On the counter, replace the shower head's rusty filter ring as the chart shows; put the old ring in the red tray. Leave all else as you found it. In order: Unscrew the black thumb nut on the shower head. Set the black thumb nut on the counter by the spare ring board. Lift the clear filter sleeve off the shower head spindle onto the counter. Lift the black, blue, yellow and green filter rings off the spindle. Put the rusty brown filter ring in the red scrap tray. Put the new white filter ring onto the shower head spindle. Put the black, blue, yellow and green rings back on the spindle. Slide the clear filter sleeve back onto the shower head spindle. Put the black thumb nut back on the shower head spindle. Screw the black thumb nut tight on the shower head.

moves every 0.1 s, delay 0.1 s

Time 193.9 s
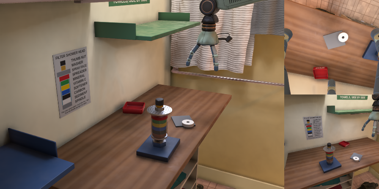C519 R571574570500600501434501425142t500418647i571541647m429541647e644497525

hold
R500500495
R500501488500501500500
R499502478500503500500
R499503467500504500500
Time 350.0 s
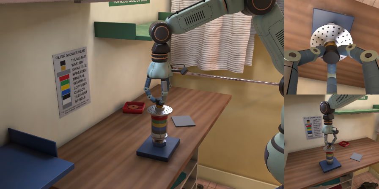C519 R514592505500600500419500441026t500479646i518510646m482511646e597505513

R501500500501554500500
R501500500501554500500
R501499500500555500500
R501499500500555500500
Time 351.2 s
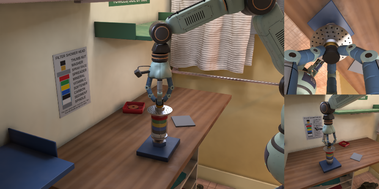C519 R514592506500600500524500597025t500479646i518510646m482510646e597505513

R501499499500554500500
R501500499500555500500
R500499499500551500500
R500499499500532500500
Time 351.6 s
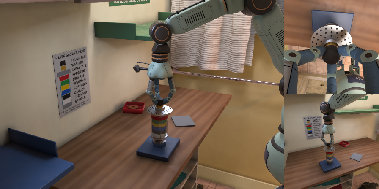C519 R514592506500600500582500558025t500479646i518510646m482510645e597505513

hold
R500499499500502500500
hold
hold
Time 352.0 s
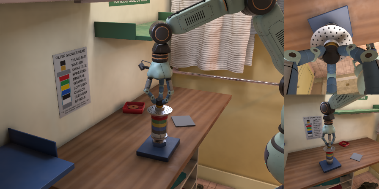C519 R515592506499600500595500532025t500479646i518510646m482510646e597505513

R500499499500498500500t500507497i489495495m510493495
R500499499500497500500t500502499i496498499m503498499
R500499499500495500500t500499500i501500500m499501500
R500500499500489500500t500497500i503501500m497502500
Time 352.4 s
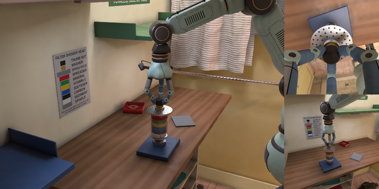C519 R514592506499600500594500534027t500478646i519511646m482511646e597505513

R500500499500471500500t500495500i504502500m496502500
R500500500500454500500t500493500i506503500m494503500
R500500501500447500500
R500500501500445500500
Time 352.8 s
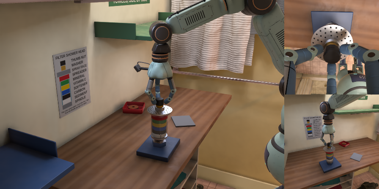C519 R514592505499600501566500575039t500472646i524514646m477513646e597505512

R500500500500445500500
R500500500500445500500t500500501m499501501
R500500500500444500500
R500500500500445500500
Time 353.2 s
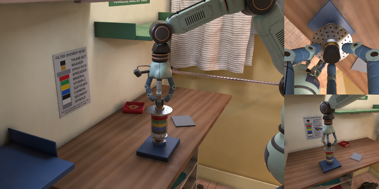C519 R514592505499600501490499599044t500470646i526515646m474515646e597505512

R500500500500444500500
R500500500500445499500
R500500500500445499500
R500500500499445500500
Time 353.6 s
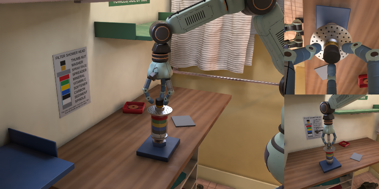C519 R515592505500600501420499560044t500470647i526515646m474515647e597505512

R500500500499444500500
R500500500500445500500
R500500500500445500500
R500500500500444500500
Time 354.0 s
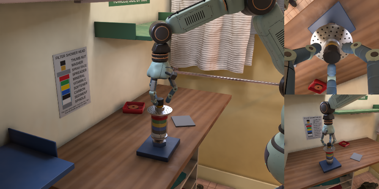C519 R515592505500600501402500482044t500470647i526515646m474515647e597505513

R500500500500445500500
R500500500500445500500
R500500500500445500500
R500500500500445500500
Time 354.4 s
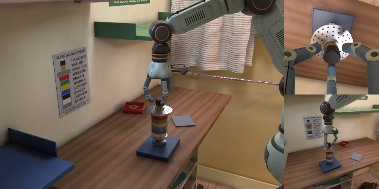C519 R515592505500600501447500415044t500470647i526515646m474515647e597505512

R500500500500445500500
R500500500500449500500
R500500500500468500500
hold
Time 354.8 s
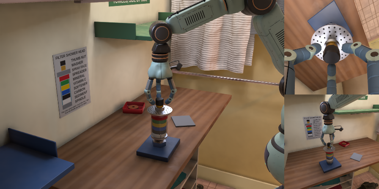C519 R515592505500600501520501402044t500470647i526515646m474515647e597505512

R500500500500498500500
hold
hold
R500500500500501500500t500507500i495498500m506497500
R500500500500502500500t500512500i490494501m511494500
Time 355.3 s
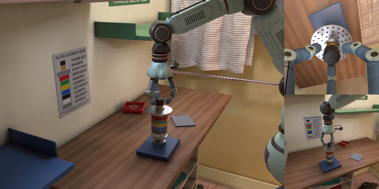C519 R515592505500600501524501403043t500471647i526515646m474515647e597505512

R500500500500503500500t500503499i495497500m505497499
R500500500500503500500t500505498i494496498m507496497
R500500500500505500500t500509496i490495495m511493495
R500500500500511500500t500513495i485492492m515491492
